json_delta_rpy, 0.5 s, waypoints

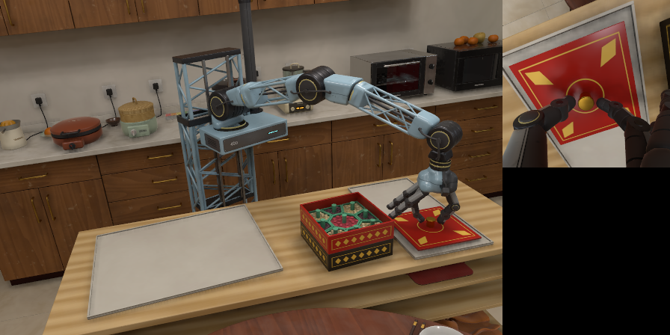R 954 213 52, -4 -4 -100, -70 -71 6, 37, tips 0 -31 176, 30 124 157, 0 29 178, -30 125 157. Base. Camera 1674 -870 782, -79 47 -39, 54 84 -9

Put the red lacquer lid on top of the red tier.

{"arm": {"position": {"x": 0.3, "y": 0.4, "z": -7.9}, "rotation": {"roll": -0.3, "pitch": 0.0, "yaw": -0.5}, "grip": 0.21, "thumb": {"thumb_x": 0.0, "thumb_y": 3.5, "thumb_z": 0.0}, "index": {"index_x": 0.0, "index_y": -0.6, "index_z": 0.8}, "middle": {"middle_x": 0.0, "middle_y": -4.0, "middle_z": 0.0}, "ring": {"ring_x": 0.0, "ring_y": -0.1, "ring_z": 0.1}}, "base": {"forward": 0.0, "left": -0.1, "turn_left": 0.0}}
